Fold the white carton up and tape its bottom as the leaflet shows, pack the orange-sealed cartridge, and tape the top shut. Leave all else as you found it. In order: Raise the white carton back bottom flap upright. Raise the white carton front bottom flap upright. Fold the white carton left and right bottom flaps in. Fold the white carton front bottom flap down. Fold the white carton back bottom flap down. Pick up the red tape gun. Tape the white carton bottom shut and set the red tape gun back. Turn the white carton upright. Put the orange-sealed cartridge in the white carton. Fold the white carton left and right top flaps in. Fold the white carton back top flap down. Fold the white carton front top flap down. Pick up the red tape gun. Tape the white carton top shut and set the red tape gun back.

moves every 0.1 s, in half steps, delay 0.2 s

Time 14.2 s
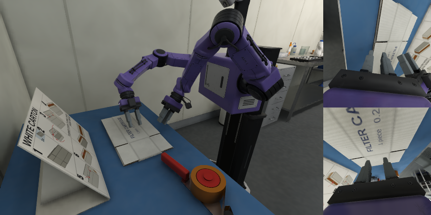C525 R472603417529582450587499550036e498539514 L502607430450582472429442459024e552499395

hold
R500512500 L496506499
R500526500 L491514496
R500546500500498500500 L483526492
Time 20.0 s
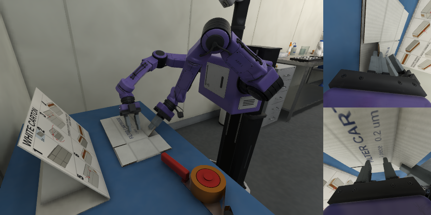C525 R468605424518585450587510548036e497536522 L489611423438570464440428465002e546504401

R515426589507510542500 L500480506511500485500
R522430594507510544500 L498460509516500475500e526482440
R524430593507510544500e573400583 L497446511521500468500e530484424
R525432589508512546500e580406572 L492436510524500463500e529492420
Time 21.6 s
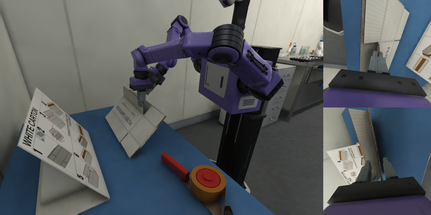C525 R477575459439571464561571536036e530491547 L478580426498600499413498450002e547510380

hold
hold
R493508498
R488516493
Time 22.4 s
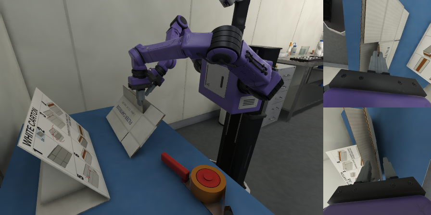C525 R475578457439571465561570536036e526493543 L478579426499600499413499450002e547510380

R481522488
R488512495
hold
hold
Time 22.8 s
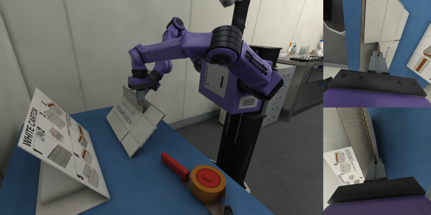C525 R470583455439571464561570536002e522495540 L477580426499600499414498450002e547511380

hold
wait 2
R504496501504504493500 L502490501501504498500
R512486505507510486500 L505480503501508498500
R525470508512516476500e533468485 L509464504502516500500
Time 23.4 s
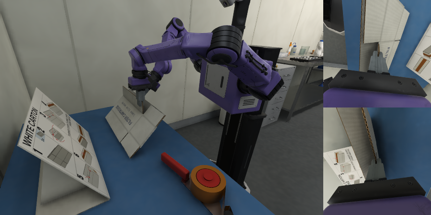C525 R470583455440571464562570536002e522495540 L477580426499600499414498450002e547510380

R535460514517520469500e531474492 L511454503500520502500
R537456517519524462500e520486499 L502448501501522504500
R532458521520524456500e506496500 L489450497500524506500
R527462524519524454500e498502500 L471454493498524507500
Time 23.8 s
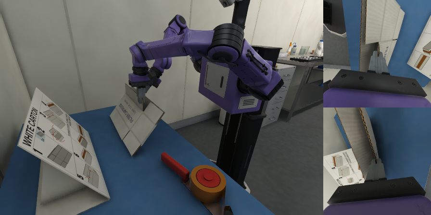C525 R474577456447581474573559535002e527490539 L479574426497600498410497457002e549508380

R521466528517522454500e492504500 L460460488498522509500
R517472535513522455500 L451470486498522509500
R513476542512520458500 L444482481498520509500
R510480549509520461500 L441494480498520507500
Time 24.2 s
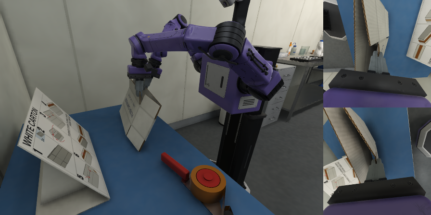C525 R479571460468594490590534528002e526491539 L474566426493600498405493470002e548508382

R506484556508518465500 L441502478499518504500
R505488561507516469500 L448510476499516502500
R504492563504514474500 L458512474500514502500
R503494559504510483500 L474512463499510502500e493524489
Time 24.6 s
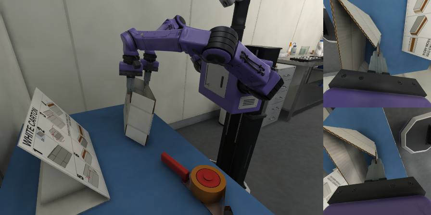C525 R481567469492600498598509519002e525493542 L463565422491600498402491482002e543513386

R500496556501508489500 L488508453e500516475
R498496548 L505504445500504500500
R497498544 L518502442501502496500
R495498538 L530500447501502489500
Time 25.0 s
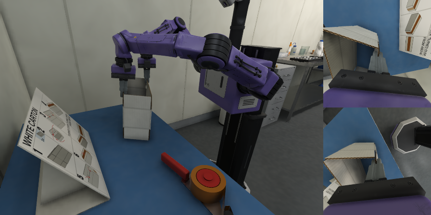C525 R481567479500600500599500514002e526494548 L460567415491600499401490486002e543516383

R497500536 L538500453501502487500
R497498530e504512526 L540498463501502487500
R498498525 L540500471502500491500
R500498515 L530498480500500494500
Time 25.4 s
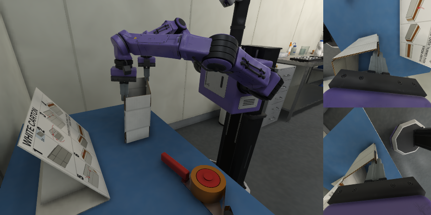C525 R480567485500600500599500514002e528495553 L465567408496600500401496486002e546515377

R500500508 L514500490
R501502498 L492500502499500502500
R501502489 L472500513500502506500
R502502477 L457502525499500511500
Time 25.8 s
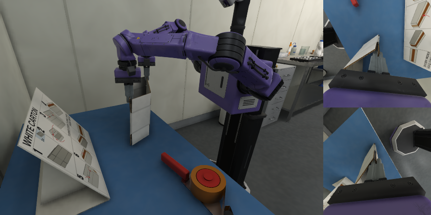C525 R480566487500600500599500514002e528496555 L469567405500600500401500486002e547514375

R505502470 L454502537498500515500
R506504466 L459504541498500517500
R506504467 L470504543498500515500
R506506474500500502500 L478506535500500506500
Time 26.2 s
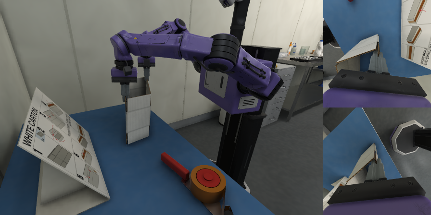C525 R480567484500600500599500514002e527495551 L463567410494600499401494486002e544516381

R503508481499500504500 L483508523501500498500
R501510489500500506500 L488510511502500491500
R503512495 L491510506501500489500
hold
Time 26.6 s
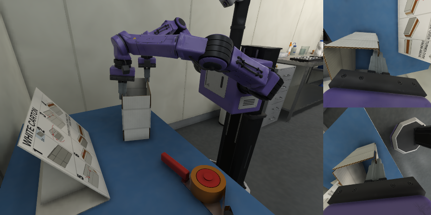C525 R481567480498600499599502513002e527494548 L459568415492600499401492487002e541517386

hold
hold
hold
R497500497500500500500 L498502499500500500500
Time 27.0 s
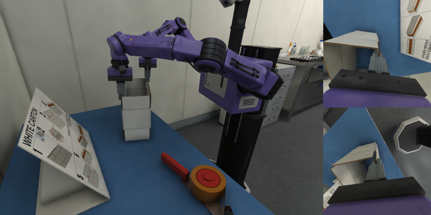C525 R481567480496600499599504514002e527494549 L459568416496600500401496487002e540519389

hold
hold
R500502500
hold
hold
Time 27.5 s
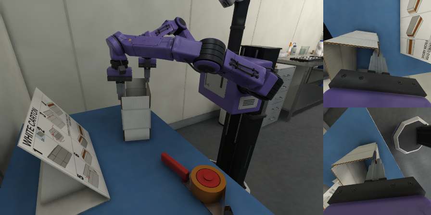C525 R481567479496600499599504514002e527494548 L458568416497600500401497486002e540519389

L500502498
R500500500 L500500500
hold
R500500500
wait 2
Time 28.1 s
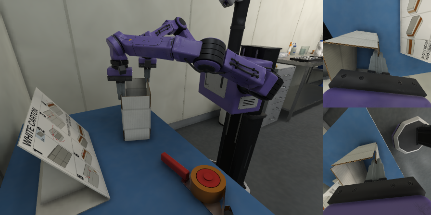C525 R481567479496600499599504514002e527494549 L458568416496600500401496486002e540519389

R500500500500500500520 L500502500500500500520
hold
hold
R500500500
R500502500
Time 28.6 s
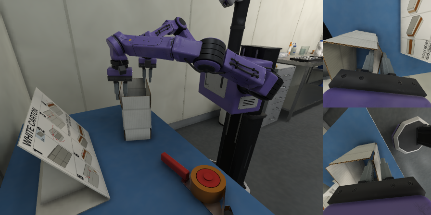C525 R481567479496600499599504514022e527494549 L458568416497600499401497486022e540519389

R502506500 L498500499
R502496500 L498490499
R502476500 L498476499
R503452503501500496500 L506454499
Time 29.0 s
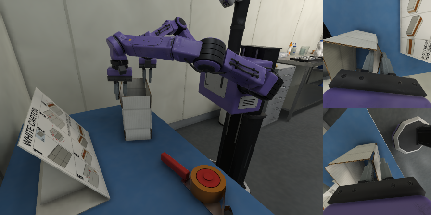C525 R481567479496600499599504514022e527494549 L458568416497600500401497486022e539519389

R508436508502500491500 L516438498501500496500
R516436521502500483540 L536436497501500489540
R523448535503500472540 L561446495503500481540
R532464552505500462540 L586462490503500472540
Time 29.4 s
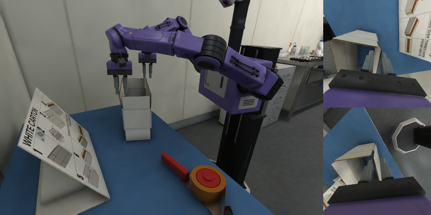C525 R482558480501600500599499514031e530492549 L461559415499600500401499486027e541515391

R538476560507500453533 L610476486505500464536
R541482564508500450500 L624484485506500459500e540470446
R539486562508500450500 L632488485506500457500e544472445
R534488553508500459500 L628488486506500457500e544472454
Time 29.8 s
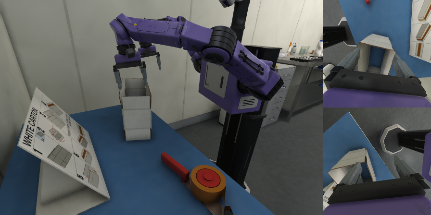C525 R488552490525597503596474513094e530492551 L478553413517599503402517487094e547509384

R525490541504500468500 L622490485504500458500e544472462
R517494525503500481500 L602490488505500464500
R507498513501500489500 L578494490503500472500
L548496494502500483500
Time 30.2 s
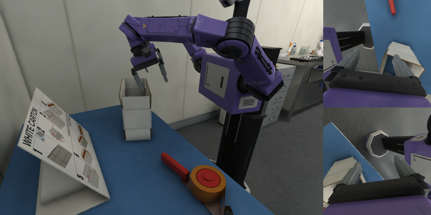C525 R493550498545589505588454512094e530493552 L501551411541591506410541488094e555504376

L524500496501500489500
hold
hold
L502500500
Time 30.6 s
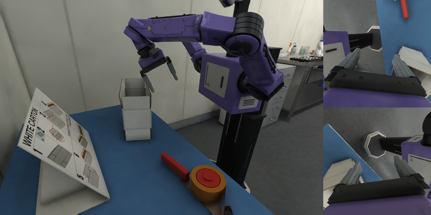C525 R493551499546588506588453512094e530493551 L505551410546588507412547488094e557503374

hold
B504500500
B517500500
B533500499
